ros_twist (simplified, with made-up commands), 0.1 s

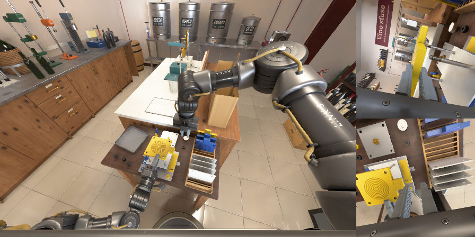R 498 -35 1121, 0 0 -100, -26 -96 0, 19. L 439 116 984, 96 -27 1, 0 -2 -100, 14. Base. Head 0 46. Camera 131 0 1616, 70 0 -72, 0 -100 0

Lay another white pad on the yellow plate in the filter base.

right_twist: {linear: {x: 0.000, y: 0.000, z: 0.000}, angular: {x: 0.00, y: 0.00, z: 0.00}}
right_gripper: {position: 0.019}
left_twist: {linear: {x: -0.002, y: -0.002, z: -0.004}, angular: {x: 0.00, y: 0.00, z: 0.00}}
left_gripper: {position: 0.000}
cmd_vel: {linear: {x: 0.000, y: 0.000}, angular: {z: 0.00}}
head: {pan: 0.00, tilt: 0.00}
